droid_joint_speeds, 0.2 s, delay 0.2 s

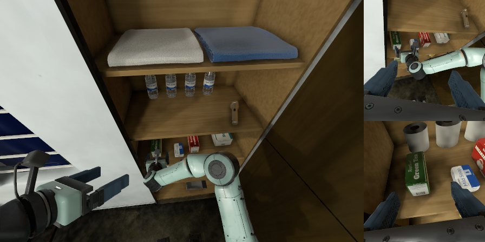R joints -16 50 28 109 53 -67 124, 453 85 133, 84 0 -54, 0 -100 0, 94. L joints 41 -51 13 118 47 77 124, 200 166 476, 63 -46 -63, -41 -88 24, 94. Torso joints 272. Camera 36 -8 835, 69 -7 -72, -10 -99 0

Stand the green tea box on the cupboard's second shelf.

[0.01, 0.22, -0.04, -0.68, 0.11, 0.33, -0.41, 0.00, 0.00, 0.00, -0.01, 0.00, 0.00, 0.00, 0.00, 0.00, 0.000]
